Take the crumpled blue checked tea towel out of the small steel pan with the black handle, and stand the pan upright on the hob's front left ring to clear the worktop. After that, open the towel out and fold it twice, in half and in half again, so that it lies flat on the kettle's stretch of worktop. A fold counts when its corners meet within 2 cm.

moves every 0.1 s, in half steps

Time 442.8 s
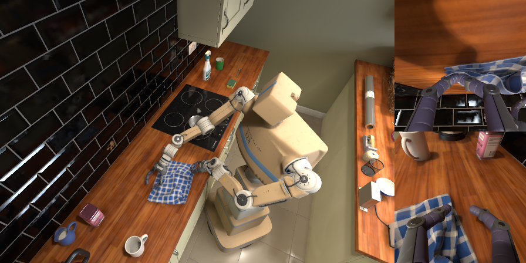C550 R441798392450560438422500562032t500475646i500524647e523751468 L502808428439572533453500412000t500503645i500494646e569752351

hold
hold
hold
R515482510
R529468523
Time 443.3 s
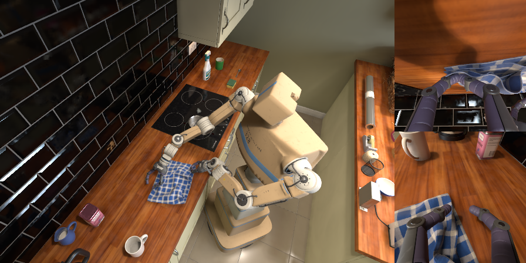C550 R442797393450560438422500563032t500475646i500524647e524752470 L502808428439572533453500412000t500503645i500494646e569752351

R538464534500498500500e516528548
R543472537502496498500
R545484537502494498500
R547492539504492498500 L502500498
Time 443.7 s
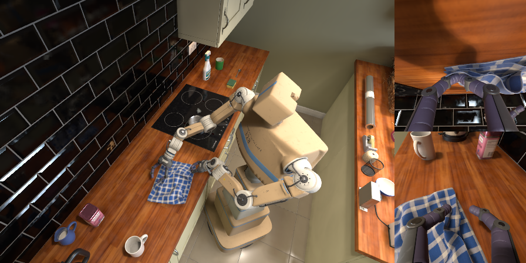C550 R450792401452561437421500561032t500475646i500524647e528758480 L502808428439572533453500412000t500503645i500494646e569752351

R549496538504490498500
R549496536504490498500
R542498533504492498500
R535498526502492498500
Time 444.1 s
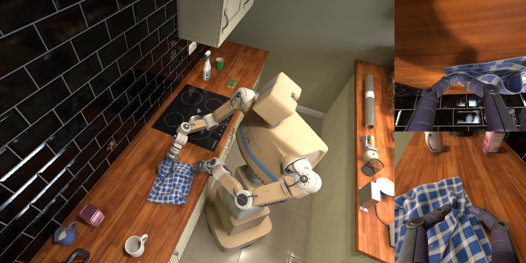C550 R459792408456563436417499556032t500475646i500524647e532762487 L502809428439572533453500412000t500503645i500494646e569752351

R522498515
hold
hold
hold
hold
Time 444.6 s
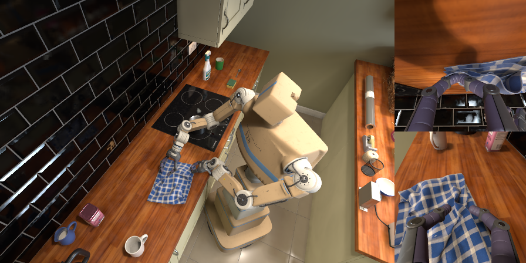C550 R462792410458564435416500554032t500475646i500524647e533762489 L502809428439572533453500412000t500503645i500494646e569752351

hold
R502496498
R501496496
hold
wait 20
